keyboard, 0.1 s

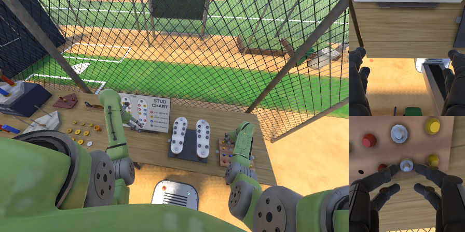R 439 861 358, 4 99 13, -94 0 33, 24, tips 19 -20 147, 18 20 147, -18 20 146, -18 -20 146. L -282 625 348, 0 100 0, 98 0 -18, 126, tips 18 74 147, 18 -74 147, -18 -74 147, -18 74 147. Base. Camera 911, 0 83 56, 100 0 0

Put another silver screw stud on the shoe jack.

R> f3
